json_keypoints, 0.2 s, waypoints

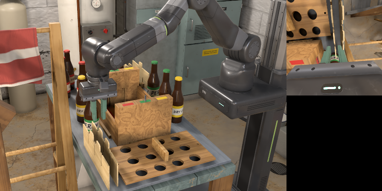R 735 130 165, 0 -1 -100, 100 -2 0, 19. Base. Camera 1050 1099 741, -39 -81 -44, -90 43 3
{"arm": {"points": [735.4, 130.8, 284.9, 715.7, 130.6, 164.9, 755.1, 129.7, 164.9]}, "base": [0.0, 0.0, 0.000]}

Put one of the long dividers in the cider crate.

{"arm": {"points": [735.7, 135.6, 262.1, 716.3, 136.4, 142.0, 755.7, 135.5, 142.1]}, "base": [0.0, 0.0, -0.001]}
